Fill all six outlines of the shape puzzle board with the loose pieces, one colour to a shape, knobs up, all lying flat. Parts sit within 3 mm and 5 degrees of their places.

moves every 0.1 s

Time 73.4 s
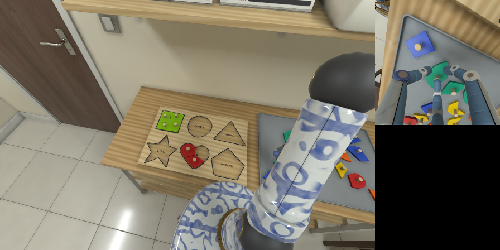C555 R606674322499600500530501595026t500479646i518511646m482510646e562547300

R563500488
R563500488501500499500e534518503
R562500488
R562500489
R563500488
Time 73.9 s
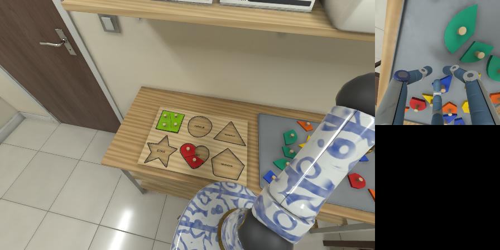C555 R636674316499600500530500595026t500479646i518511646m482510646e581557300

R563500488
R563500488
R563500489
R561500489
R556501490
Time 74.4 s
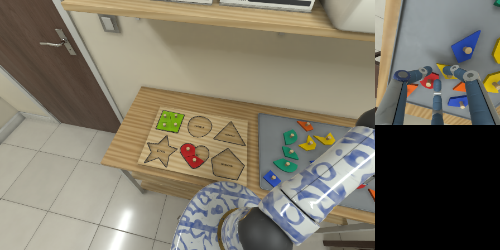C555 R673674309499600500530501595026t500479646i518511646m482510646e602575296

R543505493
R526511496
R512512499
R504507500
hold
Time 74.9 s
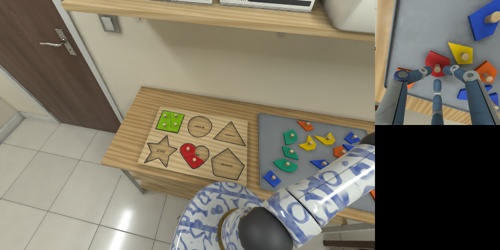C555 R686679306500600500530500595026t500479646i518511646m482510646e611588291

R500499501
hold
hold
R499506500
R498513500t500501500i499499500m502499500
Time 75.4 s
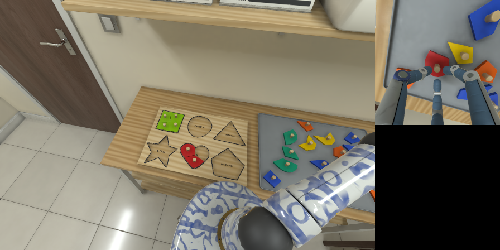C555 R686679307500600500530500595026t500479646i518511646m482510646e611588292

R499515500t500503499i496498498m504498498
R500513499t500501500i499499500m502499500e501509504
R500508499t500504501i497498501m503498501
Rt500503501m502499501
Rt500504500i497498500m504498500
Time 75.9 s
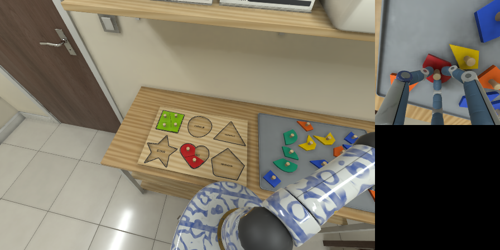C555 R686685306500600500530500595019t500483647i515509647m485508647e612591293

R500500500t500505500i495497500m505497500
Rt500505500i495497500
Rt500505500m504498500
Rt500501499i498499499m502499499
Rt500504497i494497496m506497496
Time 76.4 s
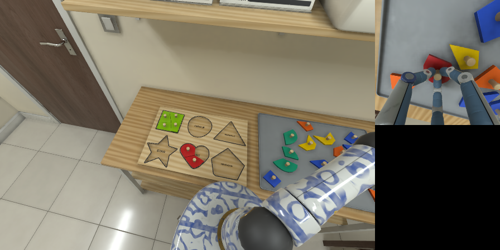C555 R686685306500600500530500595010t500487647i512507647m489506647e612591293

Rt500508496i490494494m510494494
R500498500t500509495i488493493m511493493
R500488500t500509496m511494494
R498477500
R491470501500498500500i489493494
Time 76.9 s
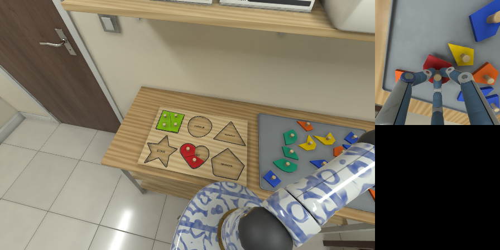C555 R685679306500600500530500595008t500488646i511506646m490506646e611588293

R480469504500496500500
R464479508500493500500
R449491510500490501500
R441498511499489501500
R438499511499488501500
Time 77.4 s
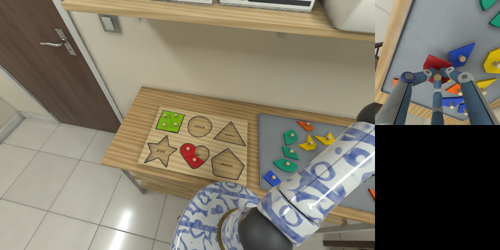C555 R662671311501600500514500599008t500488646i511506646m490506646e596567296

R437500512499488501500
R438500512500488501500
R438500512500488501500e465475502
R437500512500488501500
R438500512499488501500
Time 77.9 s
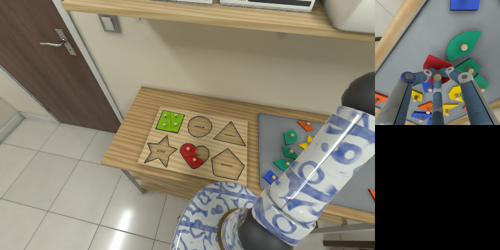C555 R629671317501600501492499600008t500488646i511506647m490506646e577551297

R438499511499487501500
R438499512500487501500
R439500512500488501500
R439500512499488501500
R439500512499488500500
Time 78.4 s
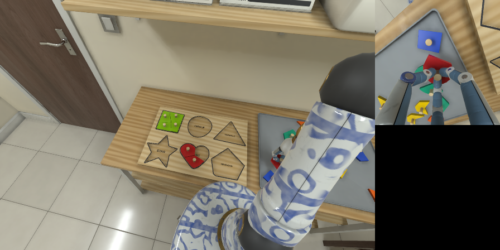C555 R596671323501600500469500595008t500488646i511506647m490506646e560543294

R439500512500488501500
R439500511500488501500
R439499511500488501500e470495497
R439499512500488501500
R439500512500488501500
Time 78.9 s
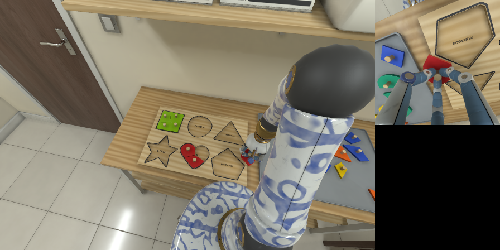C555 R566671329501600500451500587008t500488646i511506647m490506646e545539292

R439500512500488501500m509494495
R439499512500488500500
R439499512500488500500
R440500512500488501500
R442501512500488501500
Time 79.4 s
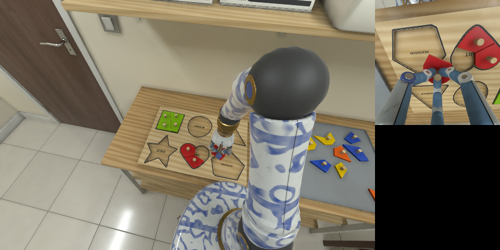C555 R530671336501600500431501572008t500488646i510506646m490506646e530540292

R449503510500490501500
R459507508500492501500
R476512505500495501500e485510510
R489516503
R497511501
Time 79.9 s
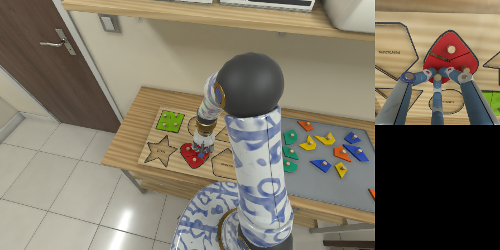C555 R514677339500600499424501565008t500488646i510506646m490505646e520544296

hold
hold
hold
R501505500500499500500
R501510500
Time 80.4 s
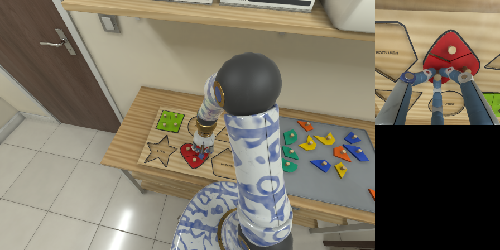C555 R515679339500600500424500564008t500488646i510506646m490505646e520545298

R501512501
R500510501
R500507500
R500505500
hold
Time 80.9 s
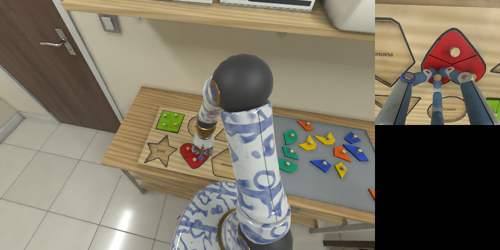C555 R515683339500600500424500564008t500488646i510506646m490505646e520548302

hold
hold
Rt500504498i495496497m505497498
Rt500499500i500499500m501500500
Ri501500500m499500500
Rt500499500i501501500m499501500
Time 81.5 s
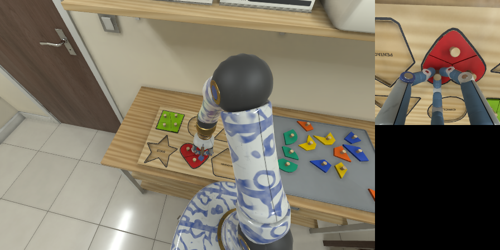C555 R515683339500600500424500564011t500486647i512507647m489506647e520548302

Rt500498500i502501500m498501500
Rt500497500i502502500m498502500
Rt500496500i504502500m496502500
Rt500498500i503502500
Rm498501500
hold
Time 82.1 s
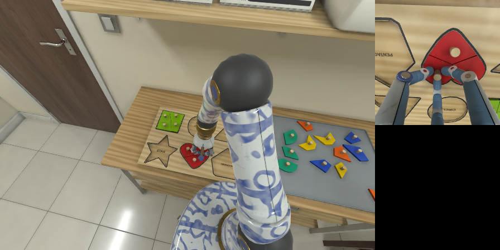C555 R515683339500600500424500564019t500482647i515509647m485508647e520548302

R500494500t500497500i503502500m497502500
R501484499
R509478498501502500500t500497500m497502500
R521480496500506500500
R536487495500510500500
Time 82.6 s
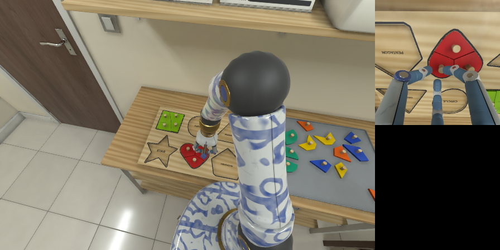C555 R517677339500600501425500566026t500479647i518511647m482510647e523543296

R550494493500513500500
R558498490500515500500
R561500490499517500500
R561500491499517500500
R561500490500516499500
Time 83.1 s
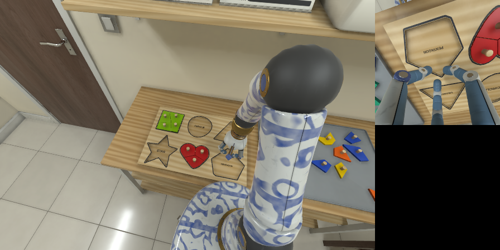C555 R549674334499600500448500585027t500479647i518511647m482510647e538541295

R561500490500516499500e523501503
R561500490500517499500
R561500491500517499500
R561500491500516499500
R561500491500516500500
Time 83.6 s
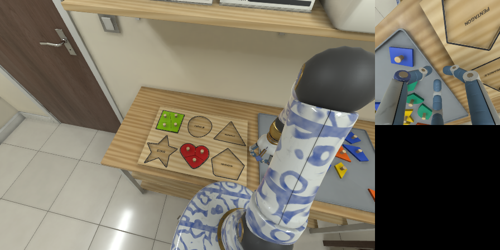C555 R582674329500600500475500597027t500479647i518511647m482510647e553543297

R561500491500517499500
R558500491500516499500
R552500492500514499500
R539505494500510499500
R523511496500506499500
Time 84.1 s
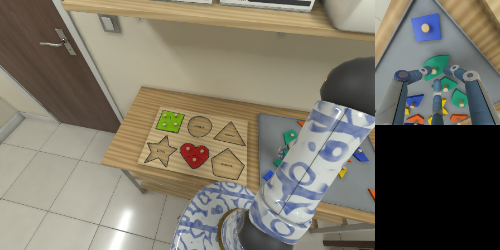C555 R609675325500600500500500600027t500479647i518511647m482510647e567548299

R510512499500503500500
R504506500
hold
hold
R499500500
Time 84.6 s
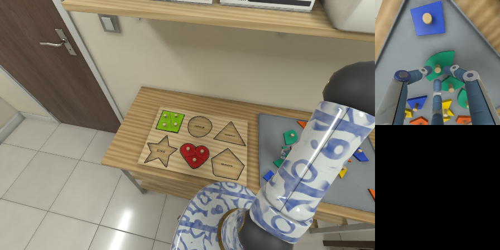C555 R613678324500600500504500600027t500479647i518511647m482510647e570551301

hold
R500501500
R500507501
R500513501t500501500i499499500e502508508
R500515500t500504498i495497498m505498498e504509509
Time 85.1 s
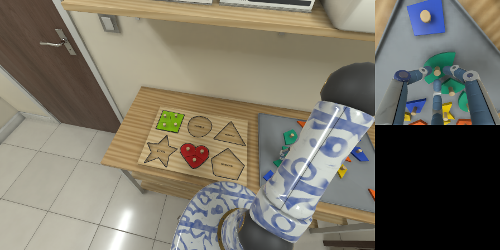C555 R613682324500600500504500600026t500479647i518510647m482510647e571552303

R499514500t500503500i498499500m502499500e505508506
R500508499t500504500i496498500m504498500e504504503
Rt500503501i497498501e501501501
R500500500t500504500i496498500m504498500
Rt500505500i496497500m504498500
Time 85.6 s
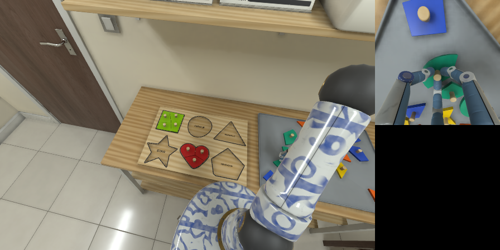C555 R613685324500600500504500600015t500485647i513508647m486508646e572555305

Rt500505500i496497500m504498500
Rt500499500i496497500m504498500
R500500500t500501500i499499500m500499500
Rt500505498i495497497m504497498
Rt500509496i491495495m508495495
R500498500t500510495i489494493m511494493
